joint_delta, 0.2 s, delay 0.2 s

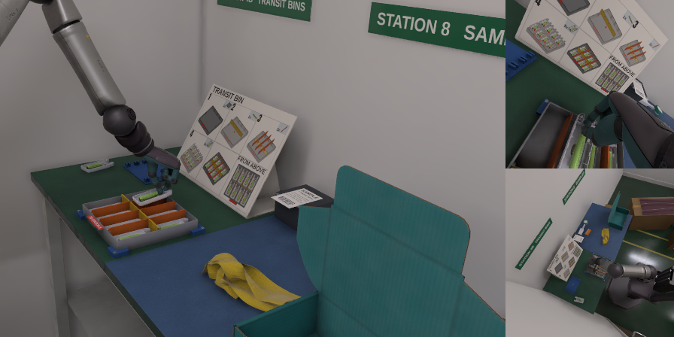R joints -30 59 -31 110 -26 -23 56, 556 27 69, 0 1 -100, 99 -13 0, 0, tips 16 39 124, 17 52 125, 7 45 64, -10 43 57, -22 41 52. Torso joints 833. Base. Camera -36 -1140 651, 56 74 -37, 81 -59 5

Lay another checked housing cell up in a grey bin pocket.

R483568484481533454516500t501506498i501494498m500500500r500500500l501499501
